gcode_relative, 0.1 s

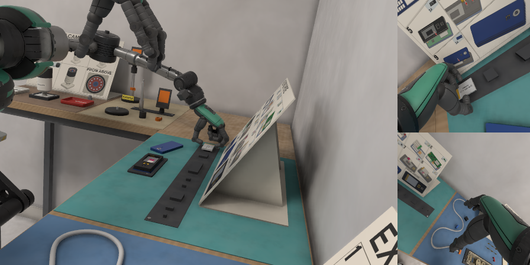R 480 -189 307, 0 0 -100, 100 0 0, 96, tips 15 -12 123, 21 106 124, 4 106 125, -13 107 122, -28 104 102. L 605 365 11, 0 0 -100, -100 7 0, 23, tips 17 -20 106, 17 -73 108, 6 -43 74, -10 -40 66, -21 -39 60. Base. Camera 666 -713 359, -9 96 -27, 98 13 14

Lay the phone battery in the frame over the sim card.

T2 G91 G1 X0.0 Y0.0 Z0.0 A0.0 B0.0 C0.0 S16.2
T2 M100 (thumb) 0.0 -1.0 0.0
T2 M100 (index) 0.0 1.4 0.0
